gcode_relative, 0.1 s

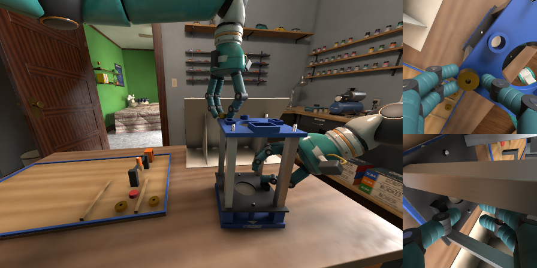R 523 -15 97, 4 81 -58, 2 58 81, 22, tips 0 -20 145, 12 19 146, -12 19 146. L 536 90 237, 0 0 -100, -60 -80 0, 26, tips 0 21 145, 12 -22 146, -12 -21 146. Base. Head 19 17. Camera 195 31 286, 90 32 -30, 33 -94 0

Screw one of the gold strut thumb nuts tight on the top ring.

T1 G91 G1 X0.0 Y0.0 Z0.0 A0.0 B0.0 C0.0 S27.7
T2 G91 G1 X0.6 Y0.1 Z0.1 A0.0 B0.0 C12.5 S27.8
T2 M100 (thumb) 0.0 2.0 1.0
T2 M100 (middle) 0.0 0.6 1.0
